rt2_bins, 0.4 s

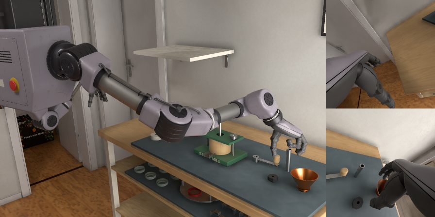R 448 -754 131, 0 -1 -100, 61 -79 0, 69, tips 15 5 124, 24 90 125, 5 87 125, -11 40 66, -27 37 60. L 556 282 150, 0 0 -100, -100 0 0, 96, tips 15 12 123, 26 -105 124, 5 -106 125, -16 -106 122, -40 -102 103. Base. Camera -636 -1012 641, 77 55 -30, 57 -82 -5

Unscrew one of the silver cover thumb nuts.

0 148 194 154 129 129 138 143 128 135 128 127 119 128 128 123 128 128 128 128 128 128 128 128 128 128 128 128 128 0 128 128 128 128 128 128 128 128 128 128 128 128 128 128 128 128 128 128
